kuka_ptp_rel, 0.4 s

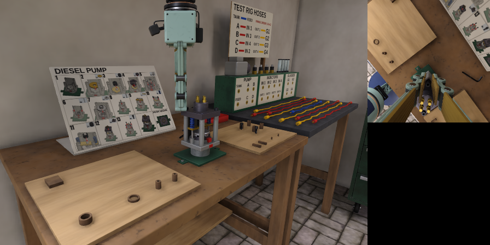R joints 2 22 118 0 41 -49, 649 -22 160, -2 0 -100, 73 -69 -1, 18. Torso joints 50. Camera 141 435 283, 71 -65 -26, -68 -74 1

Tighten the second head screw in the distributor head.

PTP_REL {A1 1.77, A2 -0.36, A3 0.83, A4 0.00, A5 -0.39, A6 -1.77}
GRIP(18.0)
